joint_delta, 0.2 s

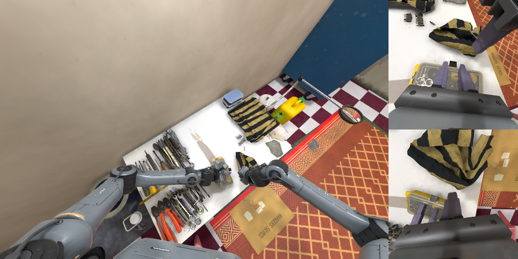R joints 33 57 -72 112 -60 -39 -16, 325 -260 72, 10 4 -99, -59 -80 -9, 0. L joints 30 14 -91 85 -2 -29 -139, 344 -177 55, 33 -67 -66, -90 -45 0, 27. Torso joints 140. Base. Camera 219 8 882, 41 6 -91, 14 -99 0

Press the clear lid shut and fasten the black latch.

R510475521454462564564500 L496500495493505504497500 B500500500
